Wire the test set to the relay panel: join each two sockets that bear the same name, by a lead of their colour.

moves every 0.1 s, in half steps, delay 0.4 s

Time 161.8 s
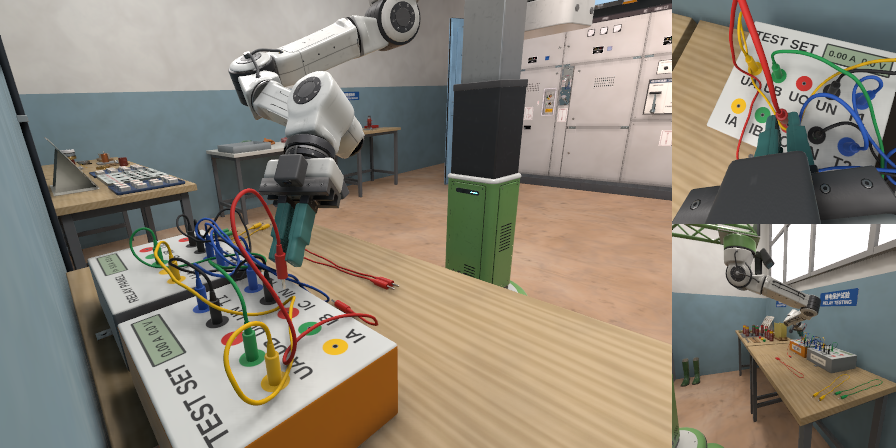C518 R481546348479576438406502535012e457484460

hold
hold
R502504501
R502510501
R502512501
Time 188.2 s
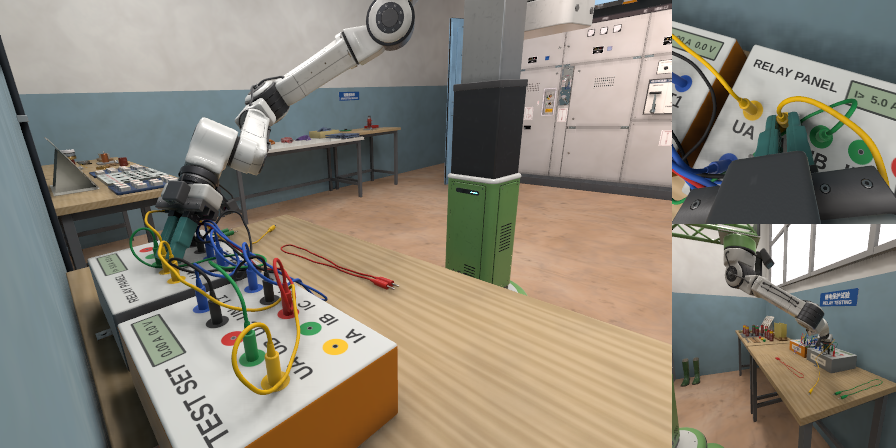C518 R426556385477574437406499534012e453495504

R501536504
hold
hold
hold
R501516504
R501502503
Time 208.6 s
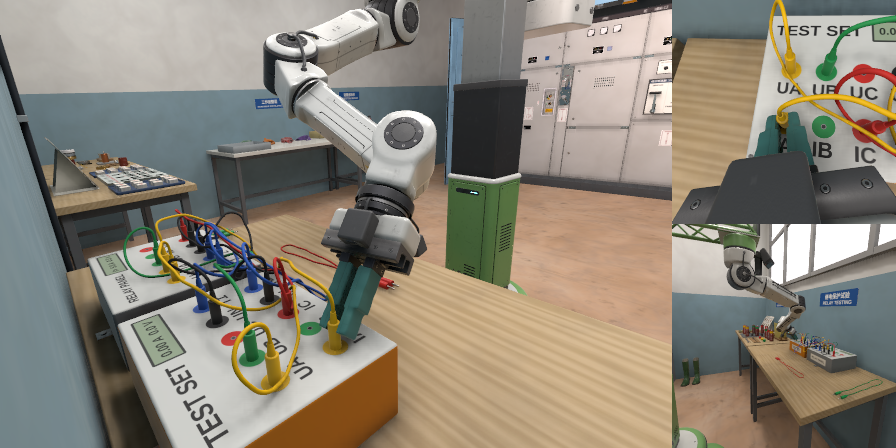C518 R496556330460573444418499558012e479481429

hold
R500500500500500500510
hold
hold
hold
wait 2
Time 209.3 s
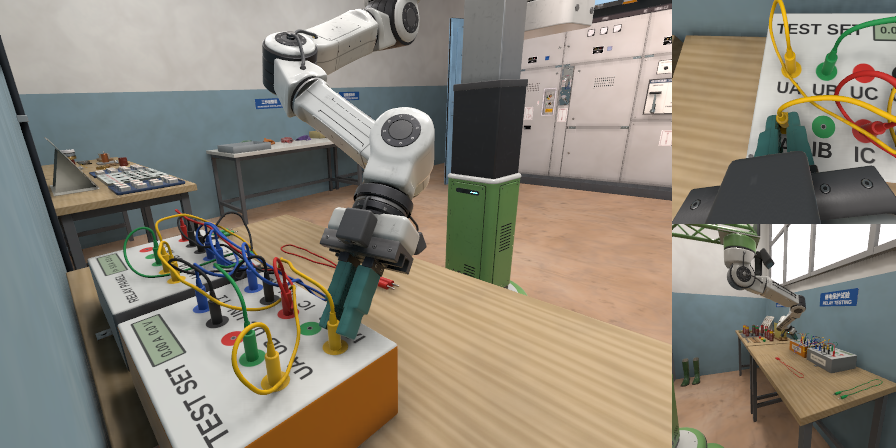C518 R496556330461574446418499558012e479480429

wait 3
R510472514
R519440526e473462510
R515408531e464438511
R510394533501502496500e464434513
R507408553502512484500e455452531
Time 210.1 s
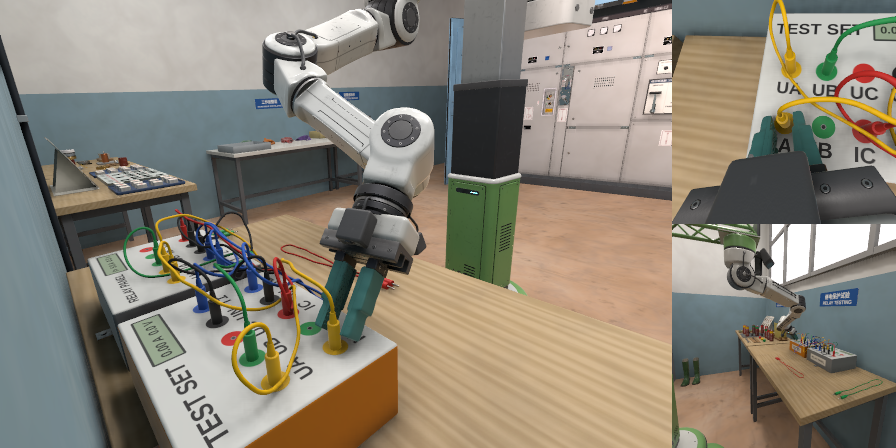C518 R496556330461574446418499558022e479480429

R506438574502522469500e449478548
R505478580503530456500e450504559
R505508576504532453500
R504526572504534453500
R505530570504534453500
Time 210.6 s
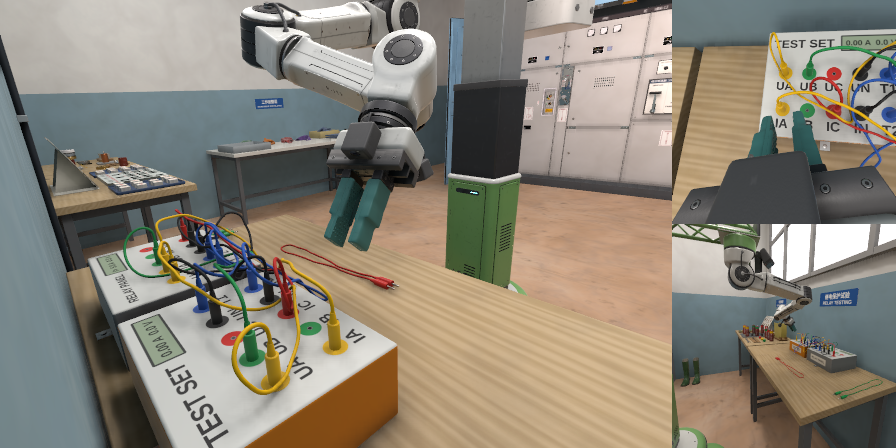C518 R500534341464577448421505562022e469468434

R506532568504534453500e471554575
R506532566504532453500e476554581
R506530566502532452500e482558587
R506528566502532452500e489562592
R506530566504532453500e494562594
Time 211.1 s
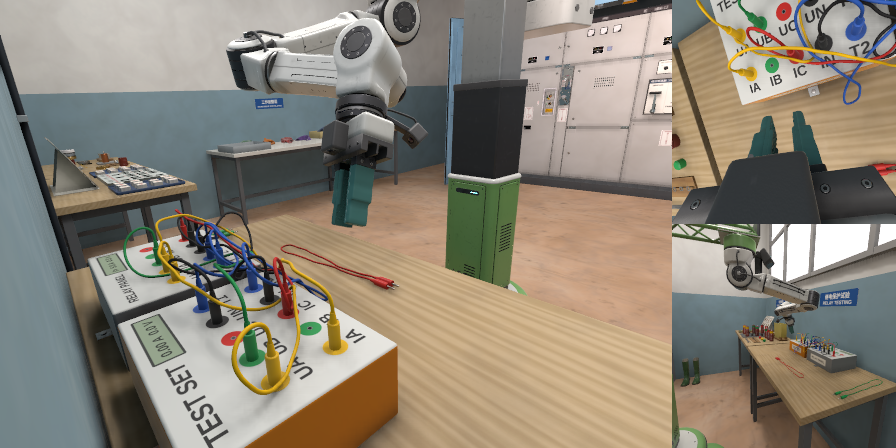C518 R501537361486590458451531582022e458476451

R507530564504532453500e504562597
R505528563504532453500e511562601
R505526563504532453500e518560604
R505528563504532453500e527556605
R505526563504532453500e535552606
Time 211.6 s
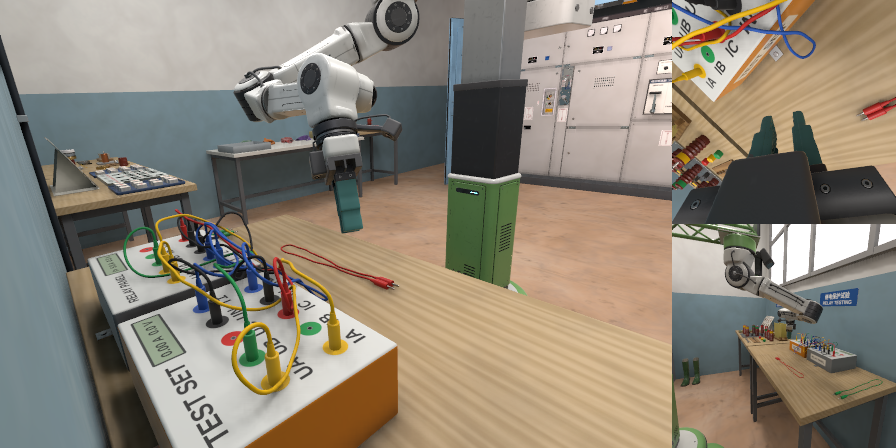C518 R503545378514591460493541591022e454491474

R505526563504532453500e541548606
R506526561504532453500e548542604
R507528560503532455500e554536600
R507532560503532455500e556528594
R510544556503530456500
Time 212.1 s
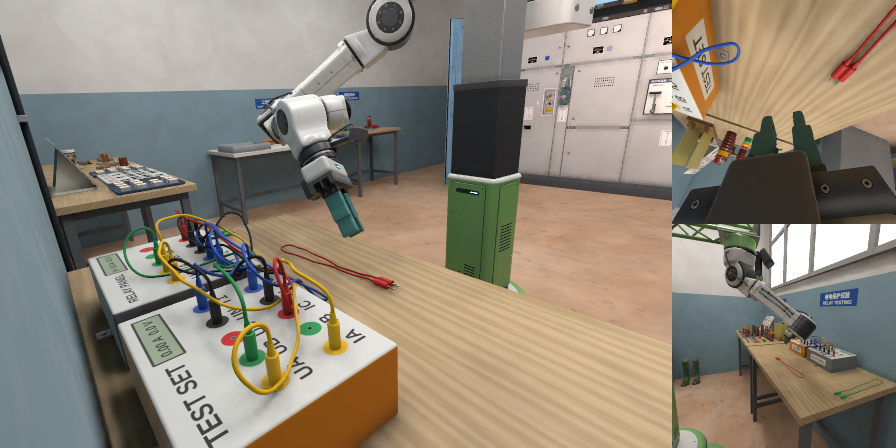C518 R504552393537582456533533588022e460507502

R512554549503526461500
R518558528502516475500
R520552505501508490500
R514532496
hold
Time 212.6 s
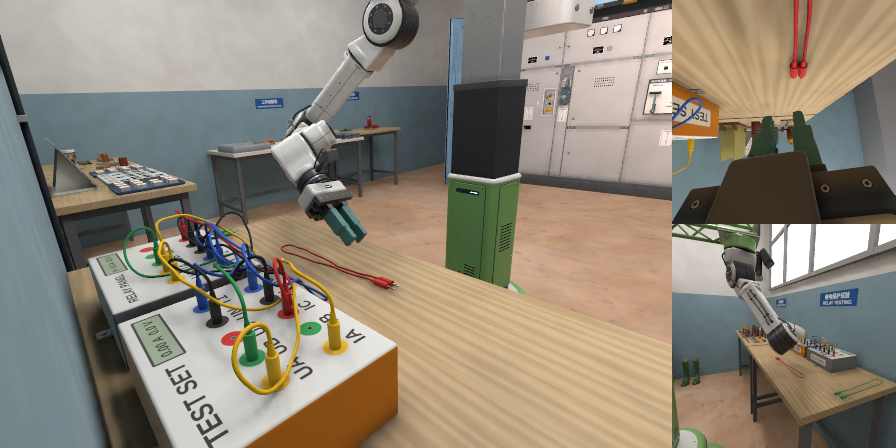C518 R506562410554561442569507572022e475516528

hold
hold
R500500500
hold
hold
R500500500
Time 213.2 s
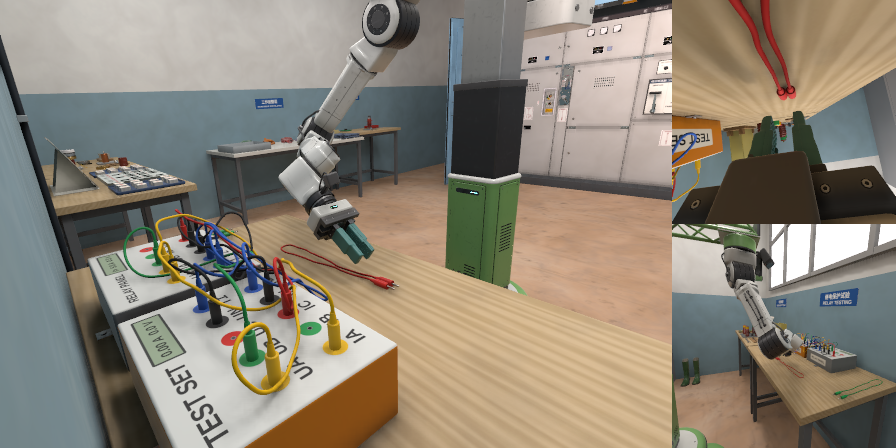C518 R509571412555557440573500568022e482520532

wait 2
R505510493499498497497
R509522486
R512526483
R514526486
R507526492
R503526499
R500516500
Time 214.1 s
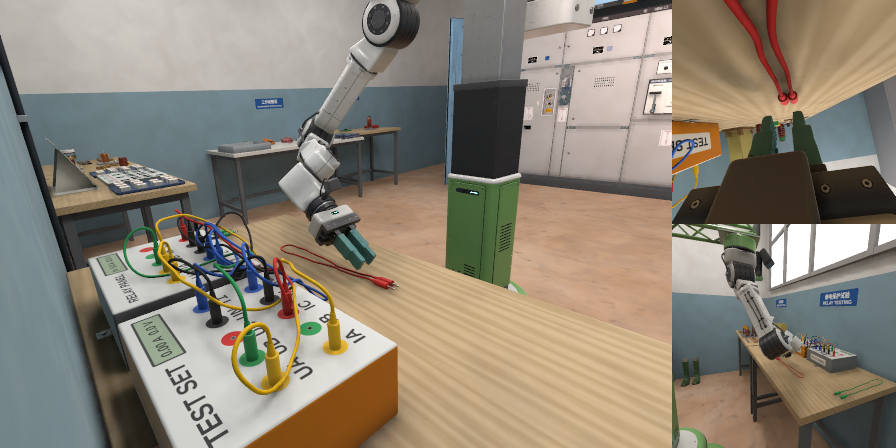C518 R510574410557557440573500569022e482522530

R503504499
R507500492
R516500484
R520500479
R517500481
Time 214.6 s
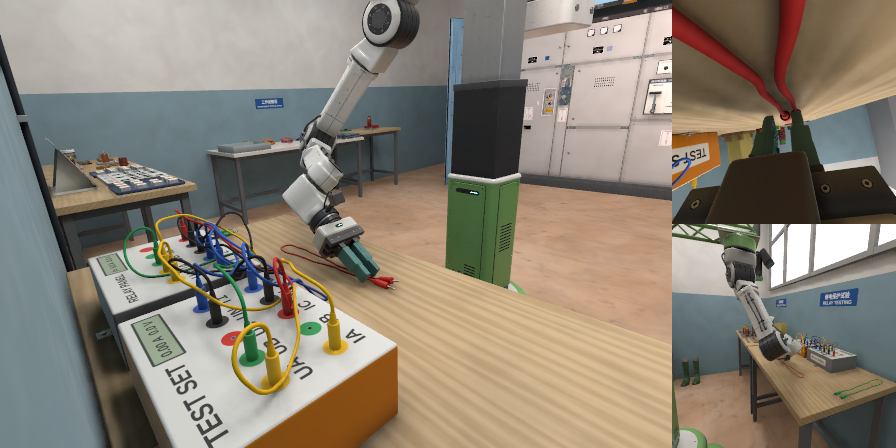C518 R512580408557557440573500569019e484524527

R511500487
R504502495
hold
hold
hold
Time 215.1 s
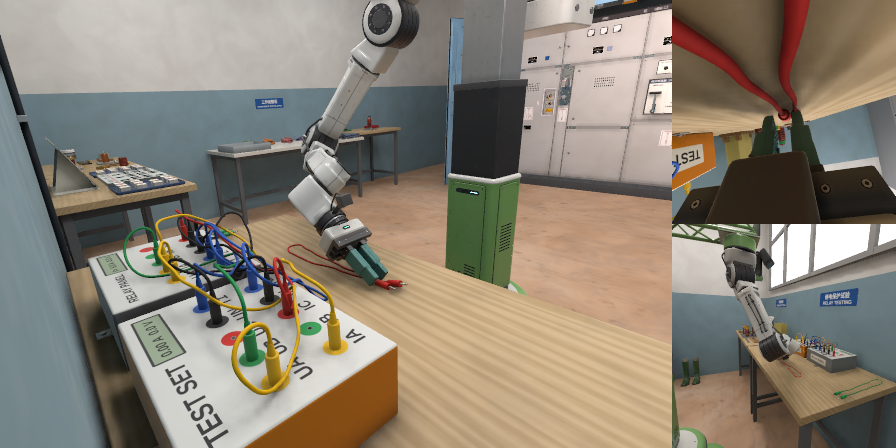C518 R516580404557557440573500569019e485526524

hold
hold
R503500497
R504498495500500500482
R504498495
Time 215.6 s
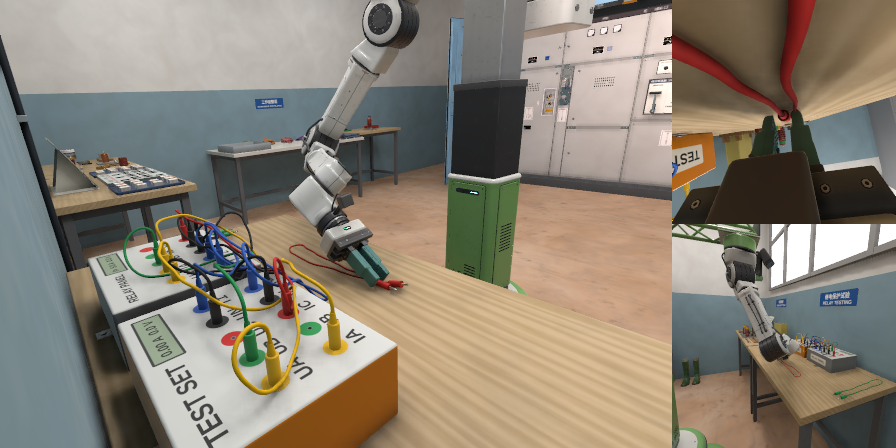C518 R516580404557557440573500569019e486527523

hold
hold
hold
hold
hold
